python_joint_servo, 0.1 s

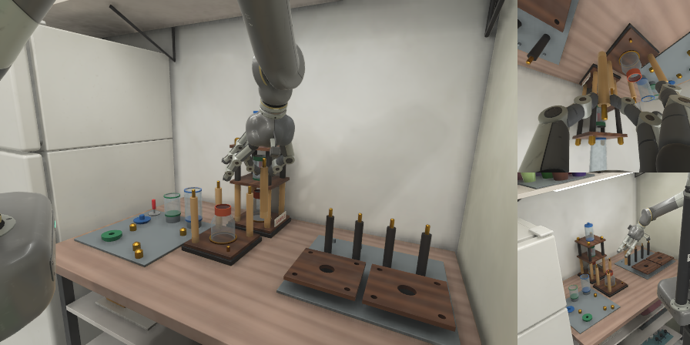R joints 46 40 67 111 -29 36 -134, 623 179 267, 25 49 -84, -85 52 5, 15, tips 0 -20 175, 30 96 176, 0 18 177, -30 102 174. Torso joints 801. Base. Camera 187 -419 417, 56 80 -21, 82 -57 2
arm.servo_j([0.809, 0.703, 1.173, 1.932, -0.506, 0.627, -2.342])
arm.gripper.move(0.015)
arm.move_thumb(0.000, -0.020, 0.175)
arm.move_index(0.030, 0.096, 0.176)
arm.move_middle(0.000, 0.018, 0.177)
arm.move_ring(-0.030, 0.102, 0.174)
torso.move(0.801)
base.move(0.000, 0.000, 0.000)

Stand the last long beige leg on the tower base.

arm.servo_j([0.803, 0.720, 1.206, 2.015, -0.515, 0.589, -2.364])
arm.gripper.move(0.000)
arm.move_thumb(0.000, 0.007, 0.162)
arm.move_middle(0.000, -0.023, 0.154)
arm.move_ring(-0.030, 0.108, 0.170)
